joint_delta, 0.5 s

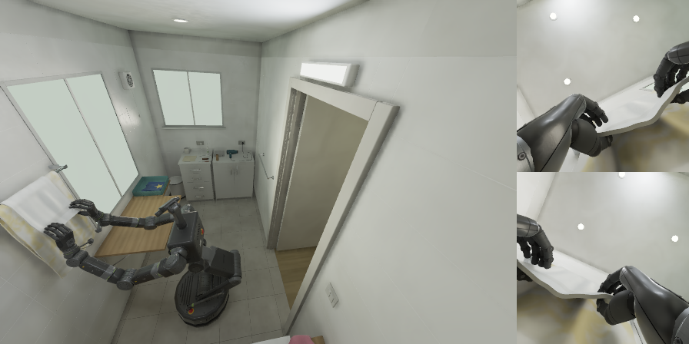R joints 76 1 -22 66 15 34 -4, 654 -46 568, 73 31 60, -63 -2 78, 4, tips 17 44 120, 21 60 123, 4 65 124, -13 65 122, -28 67 109. L joints 72 0 -10 71 -6 31 12, 651 101 570, 75 -27 61, 63 1 -77, 21, tips 15 -30 124, 21 -65 125, 4 -66 125, -12 -64 122, -28 -66 109. Torso joints 220. Base. Camera -303 880 1398, -17 -82 -54, -99 16 6

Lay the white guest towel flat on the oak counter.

R498500500502500500499496t501508498i500493498m500495499r500495500l500495500 L498501500502500500500490t500495499i500504500m500504500r500503500l500503500 B500500500
